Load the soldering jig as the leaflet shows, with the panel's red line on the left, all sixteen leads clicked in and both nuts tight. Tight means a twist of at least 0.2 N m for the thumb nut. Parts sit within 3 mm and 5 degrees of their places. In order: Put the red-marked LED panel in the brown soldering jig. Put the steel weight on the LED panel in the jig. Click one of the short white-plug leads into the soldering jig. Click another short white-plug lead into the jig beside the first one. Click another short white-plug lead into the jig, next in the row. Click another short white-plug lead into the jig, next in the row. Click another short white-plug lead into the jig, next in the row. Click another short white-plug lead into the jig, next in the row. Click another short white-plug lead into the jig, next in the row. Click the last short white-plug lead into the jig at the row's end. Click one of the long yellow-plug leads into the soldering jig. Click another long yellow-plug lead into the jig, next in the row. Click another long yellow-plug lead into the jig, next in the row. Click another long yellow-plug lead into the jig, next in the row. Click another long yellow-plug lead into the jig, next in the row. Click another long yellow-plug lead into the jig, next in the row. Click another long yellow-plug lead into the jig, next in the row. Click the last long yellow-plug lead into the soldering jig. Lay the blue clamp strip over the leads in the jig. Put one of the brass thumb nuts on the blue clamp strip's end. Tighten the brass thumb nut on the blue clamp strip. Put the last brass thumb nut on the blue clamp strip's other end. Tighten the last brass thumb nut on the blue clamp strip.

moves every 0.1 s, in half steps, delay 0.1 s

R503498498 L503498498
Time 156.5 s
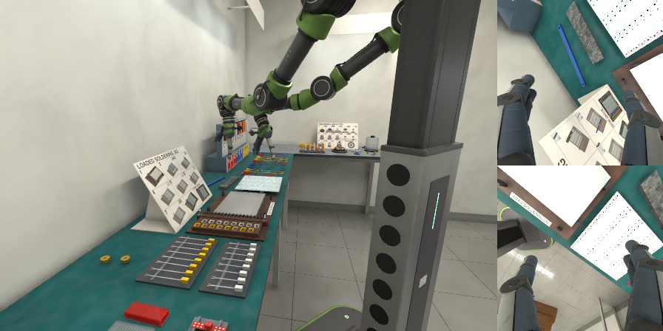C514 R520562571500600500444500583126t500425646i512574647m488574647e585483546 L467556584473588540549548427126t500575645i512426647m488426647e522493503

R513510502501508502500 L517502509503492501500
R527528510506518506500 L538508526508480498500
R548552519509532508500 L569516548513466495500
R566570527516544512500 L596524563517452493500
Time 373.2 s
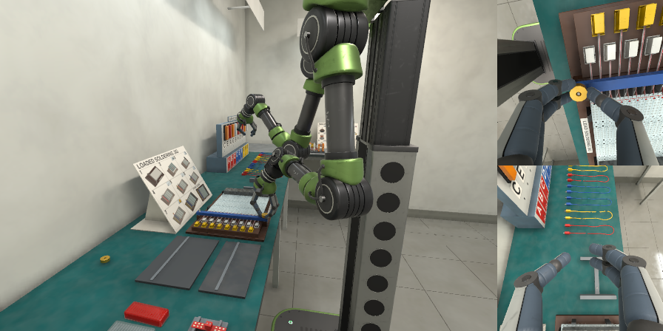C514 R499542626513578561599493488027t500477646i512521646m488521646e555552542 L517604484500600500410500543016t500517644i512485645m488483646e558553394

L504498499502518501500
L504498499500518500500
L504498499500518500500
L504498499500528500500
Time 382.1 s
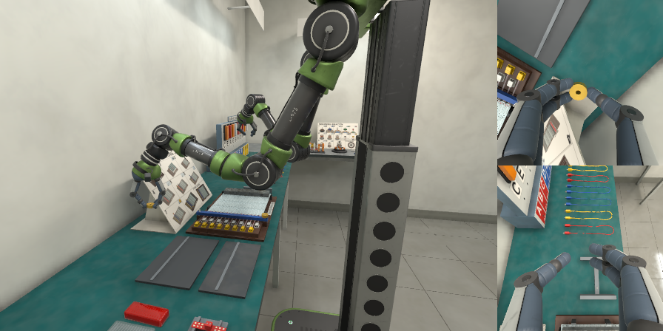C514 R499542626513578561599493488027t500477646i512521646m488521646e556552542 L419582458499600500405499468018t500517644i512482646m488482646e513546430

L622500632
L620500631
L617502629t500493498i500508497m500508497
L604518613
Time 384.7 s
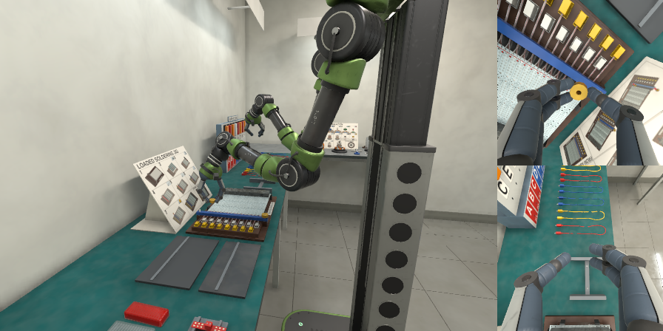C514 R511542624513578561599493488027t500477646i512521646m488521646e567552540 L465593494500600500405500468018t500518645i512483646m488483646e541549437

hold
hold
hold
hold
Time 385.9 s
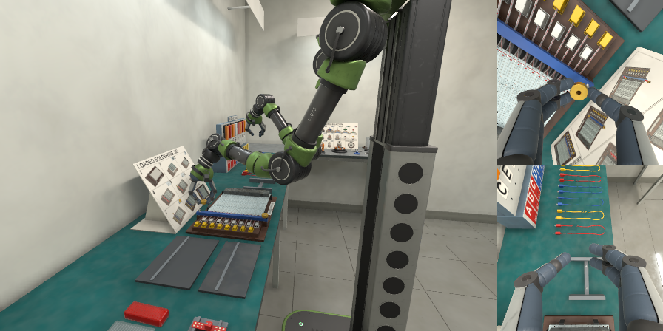C514 R511542624513578561599493488027t500477646i512521646m488521646e568552540 L454596496500600500405500468018t500518645i512483646m488483646e533545442

hold
hold
hold
R501498498
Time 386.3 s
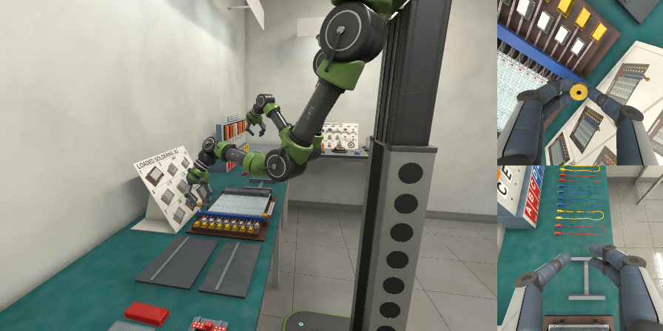C514 R511542624513578561599493488027t500477646i512521646m488521646e568552540 L451598497500600500405500468018t500518645i512483646m488483646e531544443

hold
L501500498
L500504500
L500506500
L498508499
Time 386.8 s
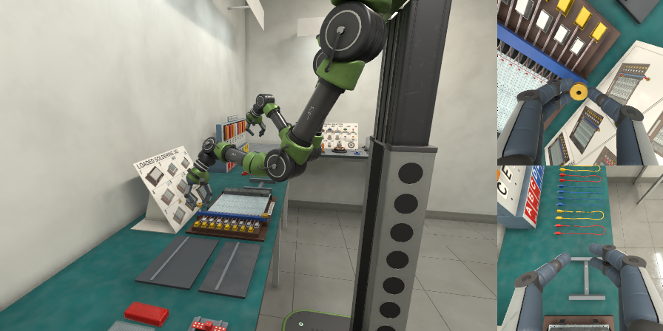C514 R511542624513578561599493488027t500477646i512521646m488521646e568552540 L450599497500600500405500468018t500518645i512483646m488483646e531544444

L498510499
L500510500
L501512498
L502510499
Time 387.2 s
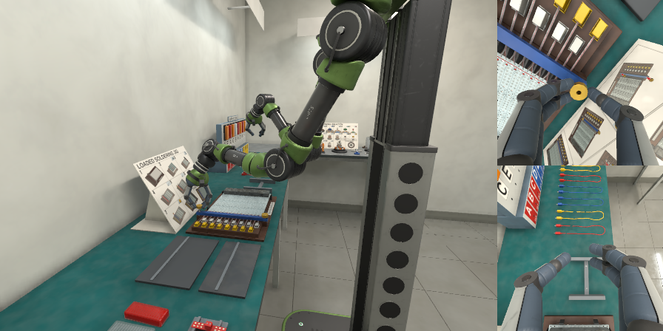C514 R511542624513578561599493488027t500477646i512521646m488521646e568552540 L450601497500600500405500468018t500518645i512483646m488483646e530544444

L502510499
L502510499
L501510498
hold
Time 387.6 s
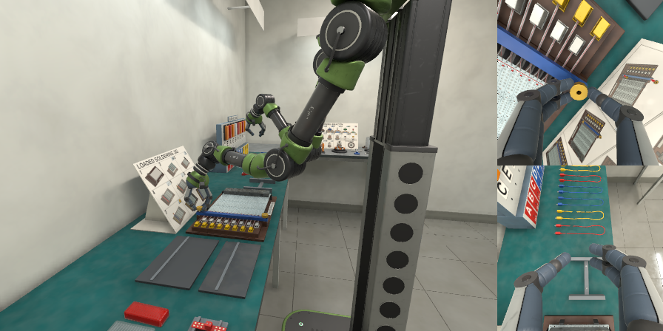C514 R511542624513578561599493488027t500477646i512521646m488521646e568552540 L450603497500600500405500468018t500518645i512483646m488483646e530544444

hold
L502498499
hold
hold
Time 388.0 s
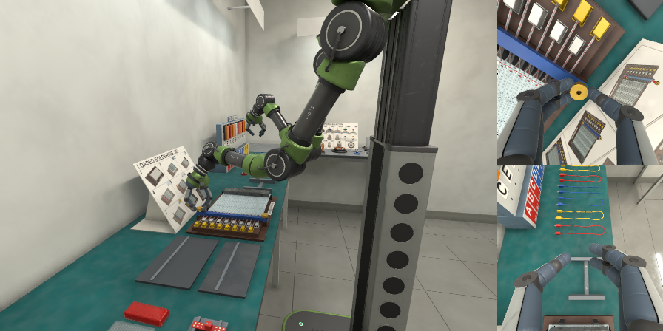C514 R511542624513578561599493488027t500477646i512521646m488521646e568552540 L450603497500600500405500468018t500518645i512483645m488483646e530544444

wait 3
Lt500495499i500504499m500503500
Lt500499500i500501500m500501500
Lt500501500i500499500m500499500
Lt500502500i500497500m500497500
L501500498t500503500i500496500m500496500
Lt500508500i500492500m500492500
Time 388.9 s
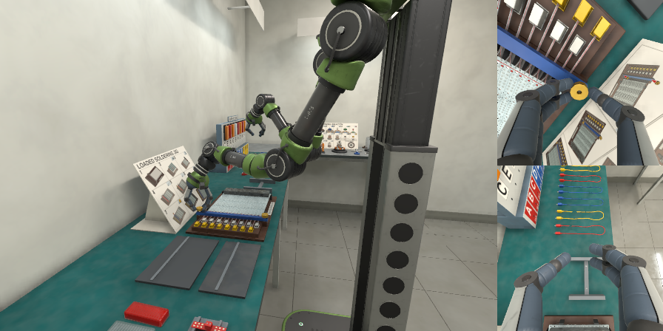C514 R511542624513578561599493488027t500477646i512521646m488521646e568552540 L450603497500600500405500468023t500521645i512481646m488481646e530544444

Lt500516500i500484501m500484501
Lt500519500i500481501m500478500
Lt500524500i500477501m500474500
Lt500528500i500473500m500476500
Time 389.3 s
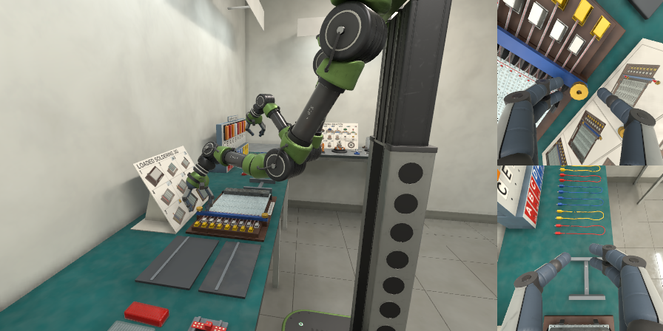C514 R511542624513578561599493488027t500477646i512521646m488521646e568552540 L450603497500600500405500468057t500538646i512464647m488463647e530544444

Lt500528500i500474500m500473500
Lt500522500i500475499m500480500
Lt500512500m500488500
Lt500505500i500491499m500494500
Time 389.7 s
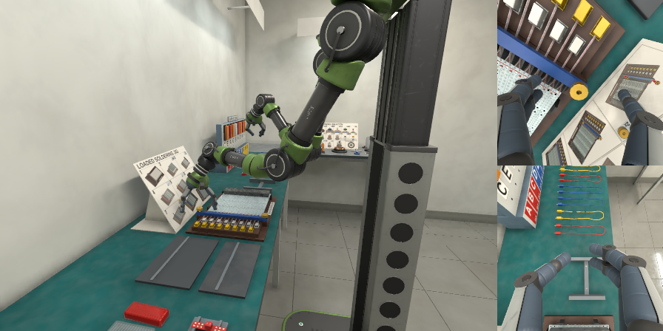C514 R511542624513578561599493488027t500477646i512521646m488521646e568552540 L450603497500600500405500468120t500570646i512432647m488433647e530544444

Lt500505499m500494500
L502498499t500506498
L526498511
L560498530t500504499
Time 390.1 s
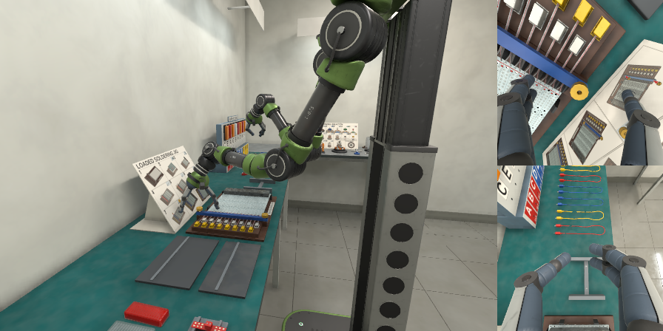C514 R511542624513578561599493488027t500477646i512521646m488521646e568552540 L450603497500600500405500468126t500574646i512426646m488426647e530544444

L587500548t500501500
L592500558t500499500
L579500546
L561498527t500499500
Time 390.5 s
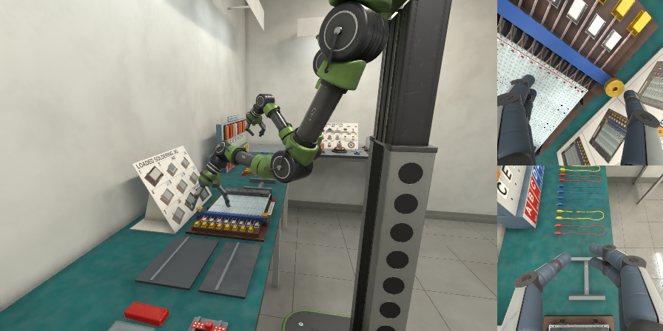C514 R511542624513578561599493488027t500477646i512521646m488521646e568552540 L463603505500600500405500468126t500576645i512426646m488426647e536545445

L547500502
L541502486t500496502
L534502472t500495503
L529502462t500495502
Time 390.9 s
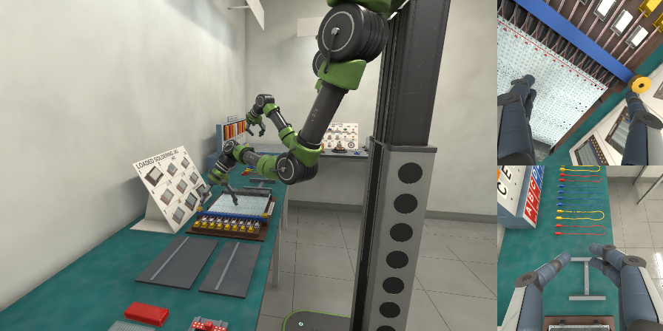C514 R511542624513578561599493488027t500477646i512521646m488521646e568552540 L470603508499600501405499470126t500577644i512426646m488426647e540547444

L517504451t500496502
L501504451
L485500463t500502499
L474500472t500505498
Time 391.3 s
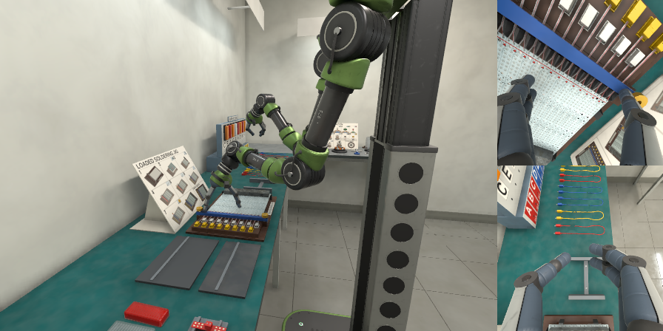C514 R511541623513578561599493488027t500477646i512521646m488521646e568552540 L473603501500600500405500469126t500569648i512426646m488426647e543549439

L467498483t500506497
L464498495t500508497
L465496507t500509496
L466496520t500510496
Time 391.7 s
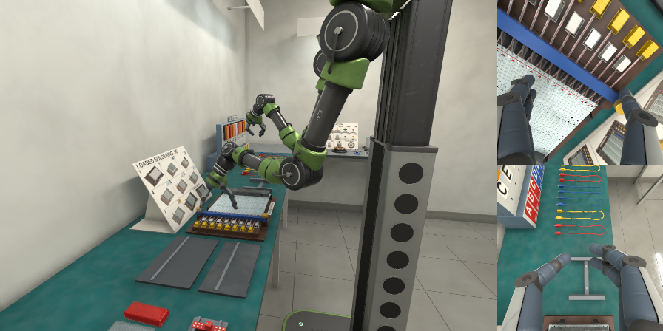C514 R511542624513578561599493488027t500477646i512521646m488521646e567552540 L468604498500600500406500467126t500570647i512426646m488426647e542549439

L473496532t500508496
L486496538
L503498536t500500501
L515498531t500498501
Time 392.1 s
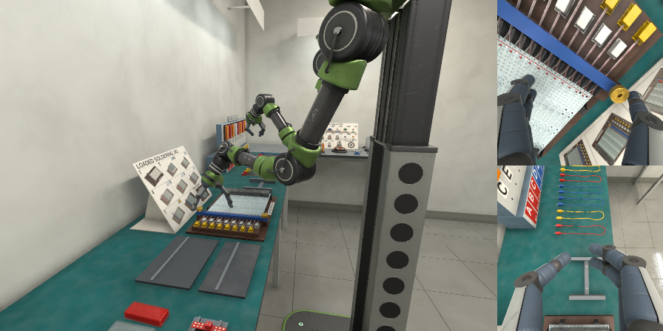C514 R511542624513578561599493488027t500477646i512521646m488521646e567552540 L464603503500600500405500467126t500581642i512426646m488426647e538547443

L525498521t500496502
L532498513t500494503
L537500501t500493503
L538500489t500491504
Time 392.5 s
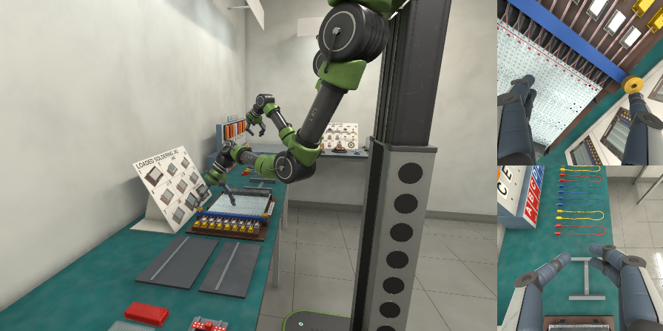C514 R511542624513578561599493488027t500477646i512521646m488521646e568552540 L467603507500600500405500469126t500583642i512426646m488426647e538546445

L536500474t500490504
L529500462t500491504
L517502453t500494503
L500504452
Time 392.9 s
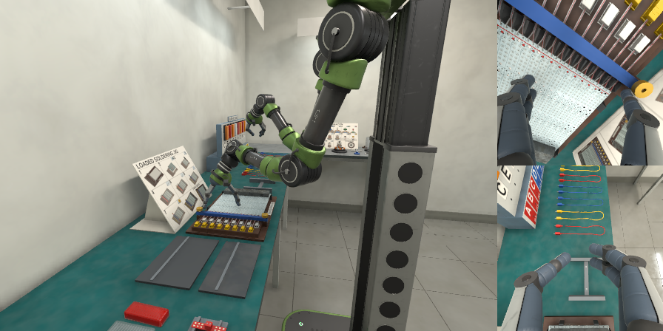C514 R511542624513578561599493488027t500477646i512521646m488521646e568552540 L472603505499600500404499470126t500571647i512426646m488426647e542548442

L486500465t500501499
L476500473t500504498
L469500484t500507497
L466498495t500508497
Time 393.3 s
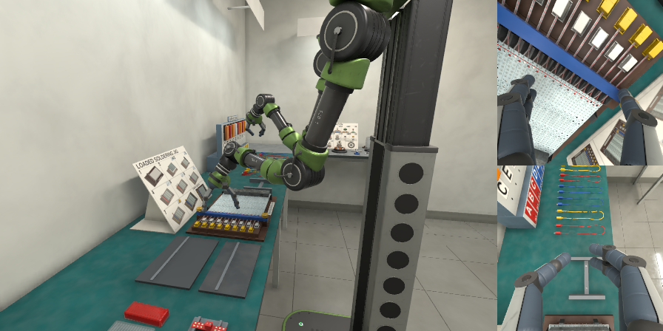C514 R511542623513578561599493488027t500477646i512521646m488521646e567552540 L471603499500600500405500468125t500568648i512426646m488426647e543549438

L465496507t500510496
L466496518t500510496
L473494532t500509496
L487496540t500505498
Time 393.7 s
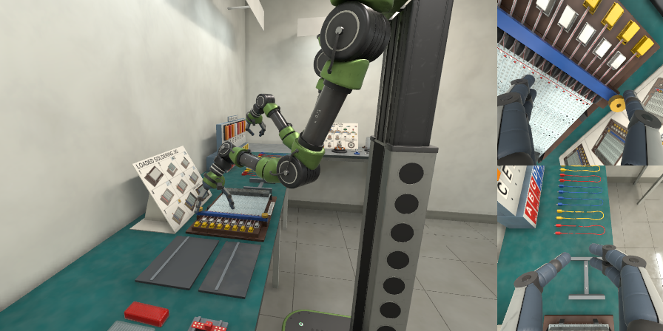C514 R511541623513578561599493488027t500477646i512521646m488521646e567552540 L465604499500600500406500466126t500577644i512426646m488426647e540548440

L504498538t500501500
L517498531t500499501
L525496521t500497502
L532498511t500495502
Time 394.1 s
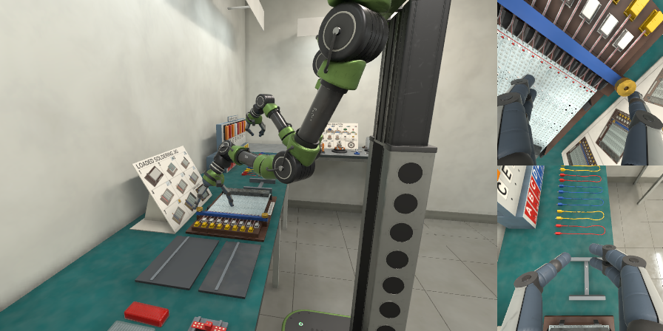C514 R511542624513578561599493488027t500477646i512521646m488521646e568552540 L465603506500600500405500468126t500582643i512426646m488426647e537546444

L535500501t500493503
L538502489t500491504
L536500474t500490505
L531502463t500490504
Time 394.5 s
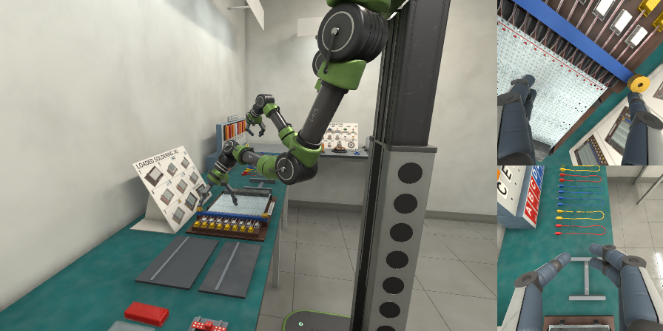C514 R511542624513578561599493488027t500477646i512521646m488521646e568552540 L470603508499600501404500470126t500580643i512426646m488426647e540547444

L517504451t500492503
L504506447
L485500463t500501499
L476500473t500505498
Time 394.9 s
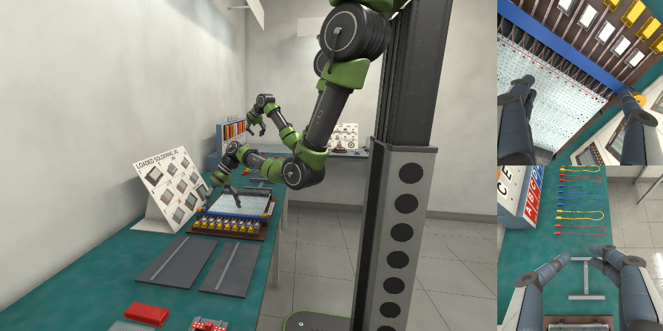C514 R511541623513578561599493488027t500477646i512521646m488521646e568552539 L472603501500600500405500469126t500569648i512426646m488426647e543549439

L469500485t500506498
L466498495t500507498
L467496508t500508497
L468496520t500508497
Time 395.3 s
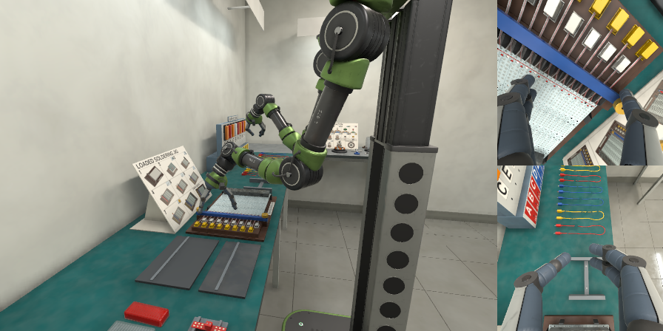C514 R511542624513578561599493488027t500477646i512521646m488521646e567552540 L468604498500600500406500467126t500571647i512426646m488426647e542549439

L475494533
L488496538t500503499
L505496536
L517498531t500498501
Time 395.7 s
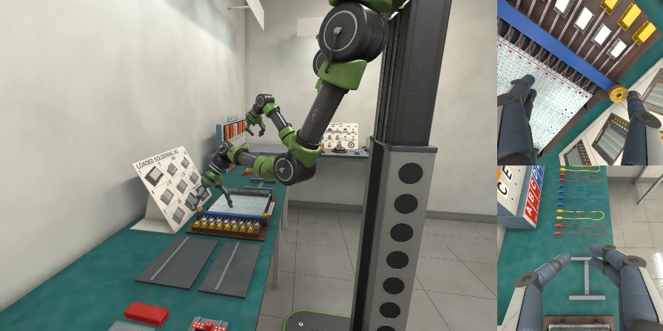C514 R511542624513578561599493488027t500477646i512521646m488521646e567552540 L464603503500600500405500467126t500580643i512426646m488426647e538547443

L525498523t500496502
L534500513t500494502
L537500501t500493503
L538500487t500491503
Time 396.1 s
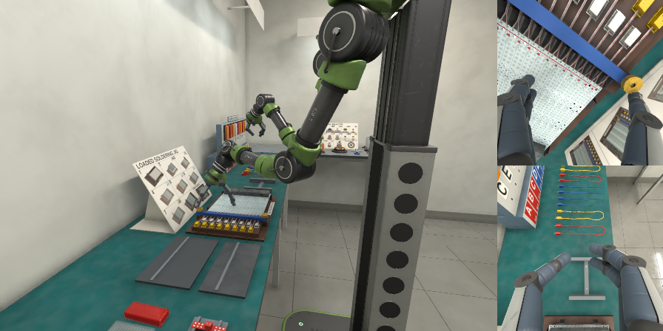C514 R511542624513578561599493488027t500477646i512521646m488521646e568552540 L467603508499600500405500469126t500582642i512426646m488426647e538546445

L536500474t500490504
L531502463t500491504
L517504453
L500504452
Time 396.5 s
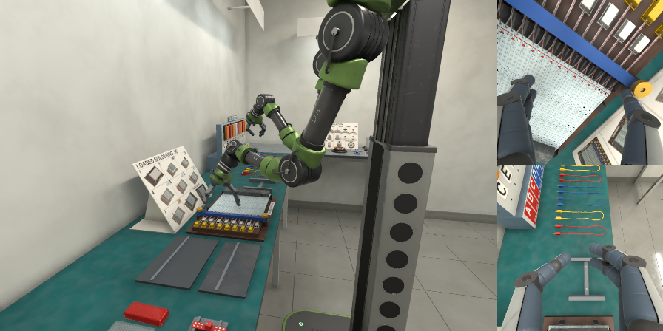C514 R511542624513578561599493488027t500477646i512521646m488521646e568552540 L472603505499600500405499470126t500571647i512426646m488426647e542548442

L486500465t500503499
L476500473t500506498
L469500484t500508497
L464498495t500509496
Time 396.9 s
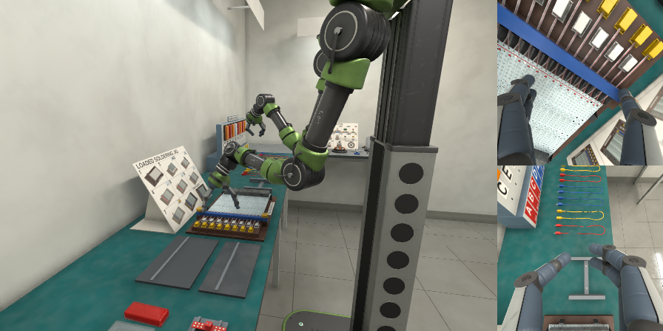C514 R511542623513578561599493488027t500477646i512521646m488521646e567552540 L471603499500600500405500468126t500569648i512426646m488426647e543549438

L465498507t500509496
L468496518t500509496
L475494522t500507497
L489496518
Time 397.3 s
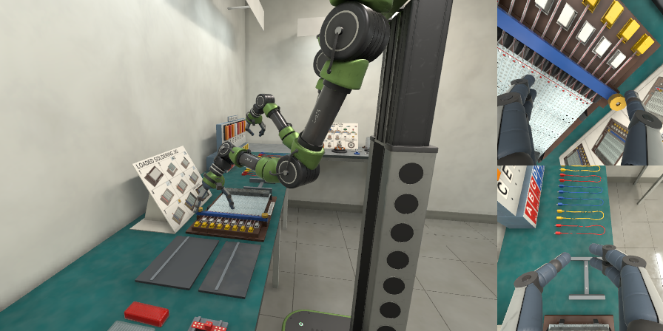C514 R511541623513578561599493488027t500477646i512521646m488521646e567552540 L465604500500600500406500467126t500579644i512426646m488426647e540548440

Lt500499500
L502498501t500496502
Lt500495502
Lt500495503
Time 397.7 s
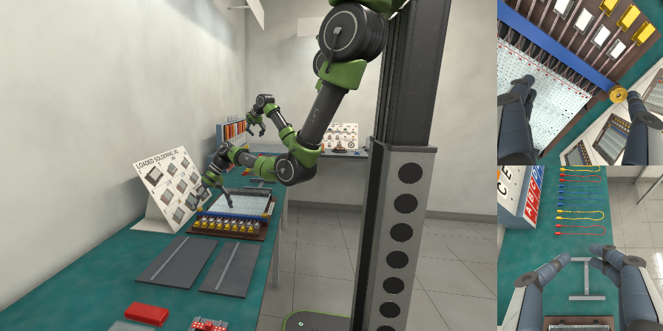C514 R511542624513578561599493488027t500477646i512521646m488521646e568552540 L464603502500600500405500468126t500579643i512426646m488426647e538547442

Lt500495503i500501501m500501500
L501498504t500492503i500504501m500504501
L502500509t500488504i500508502m500507502
L501500513t500487504i500508502m500507502
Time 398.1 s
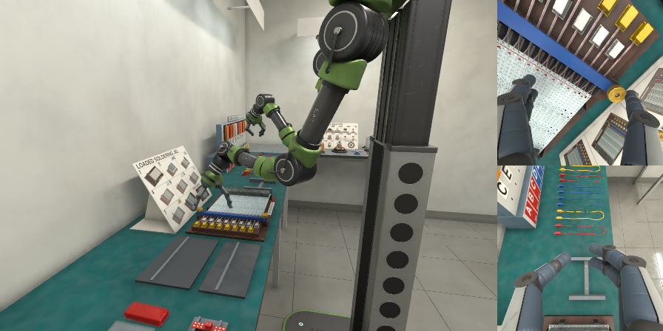C514 R511542624513578561599493488027t500477646i512521646m488521646e567552540 L464603502500600500405500468126t500577645i512429647m488428648e538547442

L504500516t500487505
L506500516t500487504i500504501m500504501
L510500517t500489504i500501501m500502501
L513500514t500489504i500501501
